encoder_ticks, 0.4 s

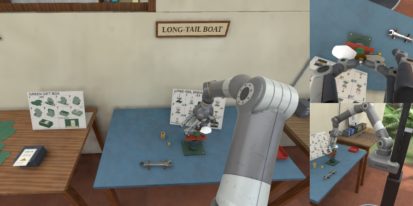R joints 30 41 22 88 -31 66 -126, 648 -139 229, -2 7 -100, -22 97 7, 15, tips 0 -22 158, 30 95 176, 0 16 160, -30 102 174. Torso joints 807. Base. Camera 26 154 928, 78 -2 -63, -3 -100 0
2392,2514,2299,3045,1696,2797,611,15,0,-22,158,30,95,176,0,16,160,-30,102,174,807,0,0,2048

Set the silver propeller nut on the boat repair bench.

2319,2477,2187,3082,1813,2724,1114,19,0,-22,158,30,112,166,0,20,160,-30,115,165,807,0,0,2048
